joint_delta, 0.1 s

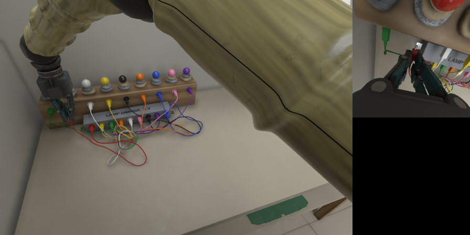R joints 117 0 2 57 -2 -61 32, 981 -203 905, -2 1 -100, -50 -87 0, 11. Torso joints 597. Base. Camera 371 -55 1351, 48 -58 -66, -75 -66 4

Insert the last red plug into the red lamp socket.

R497502499499499506498489
